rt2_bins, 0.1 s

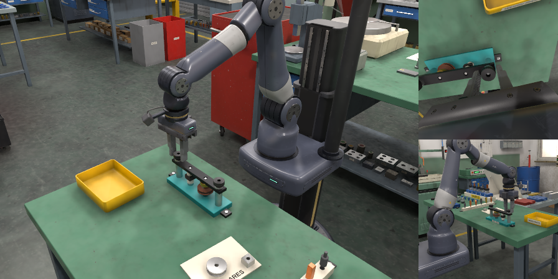R 479 -43 916, 0 0 -100, 10 -99 0, 36. Base. Camera 999 660 1475, -58 -64 -51, -74 67 1

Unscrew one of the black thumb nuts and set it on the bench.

0 128 128 128 128 128 128 171 128 128 128
